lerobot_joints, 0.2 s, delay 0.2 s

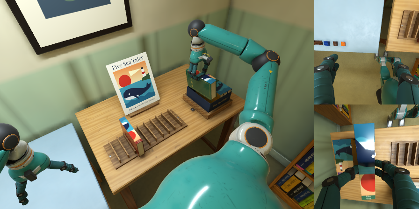R joints 135 90 -84 91 105 -114 -60, 484 -398 246, -10 -14 -98, -1 99 -14, 30, tips 0 -24 145, 12 23 146, -12 23 146. L joints 143 110 -82 123 -60 106 -42, 359 344 240, 0 0 -100, 0 -100 0, 126, tips 0 75 145, 12 -74 147, -12 -74 147. Torso joints 355. Base. Camera -28 170 783, 61 -37 -70, -56 -83 -5
{"right_j1.pos": 134.9, "right_j2.pos": 90.2, "right_j3.pos": -83.6, "right_j4.pos": 91.0, "right_j5.pos": 105.4, "right_j6.pos": -114.1, "right_j7.pos": -59.7, "right_grip.pos": 24, "right_thumb_x.pos": 0.0, "right_thumb_y.pos": -23.7, "right_thumb_z.pos": 144.8, "right_index_x.pos": 11.5, "right_index_y.pos": 23.4, "right_index_z.pos": 146.5, "right_middle_x.pos": -11.5, "right_middle_y.pos": 23.5, "right_middle_z.pos": 146.4, "left_j1.pos": 142.8, "left_j2.pos": 109.6, "left_j3.pos": -82.3, "left_j4.pos": 123.4, "left_j5.pos": -60.2, "left_j6.pos": 106.3, "left_j7.pos": -42.0, "left_grip.pos": 100, "left_thumb_x.pos": 0.0, "left_thumb_y.pos": 75.1, "left_thumb_z.pos": 145.4, "left_index_x.pos": 11.5, "left_index_y.pos": -74.0, "left_index_z.pos": 146.6, "left_middle_x.pos": -11.5, "left_middle_y.pos": -74.0, "left_middle_z.pos": 146.6, "t1.pos": 354.6, "forward.pos": 0.0, "left.pos": 0.0, "turn_left.pos": 0.0}

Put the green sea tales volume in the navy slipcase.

{"right_j1.pos": 133.7, "right_j2.pos": 91.5, "right_j3.pos": -83.8, "right_j4.pos": 88.5, "right_j5.pos": 102.1, "right_j6.pos": -115.7, "right_j7.pos": -64.5, "right_grip.pos": 12, "right_thumb_x.pos": 0.0, "right_thumb_y.pos": -0.3, "right_thumb_z.pos": 135.3, "right_index_x.pos": 11.5, "right_index_y.pos": 5.0, "right_index_z.pos": 140.3, "right_middle_x.pos": -11.5, "right_middle_y.pos": 5.1, "right_middle_z.pos": 140.3, "left_j1.pos": 142.8, "left_j2.pos": 109.7, "left_j3.pos": -82.3, "left_j4.pos": 123.5, "left_j5.pos": -60.3, "left_j6.pos": 106.3, "left_j7.pos": -42.0, "left_grip.pos": 100, "left_thumb_x.pos": 0.0, "left_thumb_y.pos": 75.1, "left_thumb_z.pos": 145.4, "left_index_x.pos": 11.5, "left_index_y.pos": -74.0, "left_index_z.pos": 146.6, "left_middle_x.pos": -11.5, "left_middle_y.pos": -74.0, "left_middle_z.pos": 146.6, "t1.pos": 354.7, "forward.pos": 0.0, "left.pos": -0.1, "turn_left.pos": 0.0}
